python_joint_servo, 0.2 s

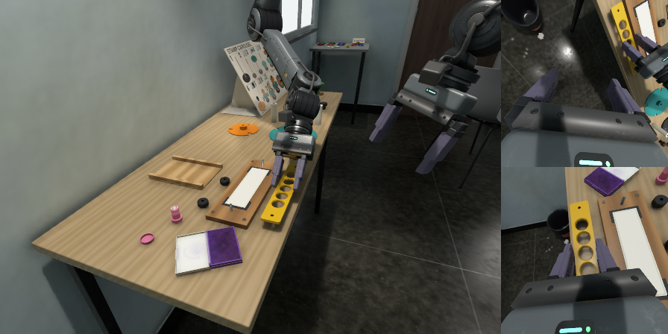R joints -5 16 -48 80 33 -27 -154, 430 -126 41, 75 0 -66, 0 -100 0, 41. L joints 33 32 -55 93 -66 -35 -99, 445 88 171, 13 -33 -94, -65 -74 17, 94. Torso joints 621. Base. Camera 955 10 408, -79 -34 -51, -37 93 -4
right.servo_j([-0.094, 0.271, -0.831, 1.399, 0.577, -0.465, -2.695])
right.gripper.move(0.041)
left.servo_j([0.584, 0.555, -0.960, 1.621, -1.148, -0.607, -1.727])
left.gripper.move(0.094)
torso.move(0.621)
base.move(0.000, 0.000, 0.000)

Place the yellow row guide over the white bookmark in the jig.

right.servo_j([-0.118, 0.325, -0.823, 1.521, 0.586, -0.530, -2.719])
right.gripper.move(0.035)
left.servo_j([0.584, 0.554, -0.961, 1.621, -1.148, -0.607, -1.727])
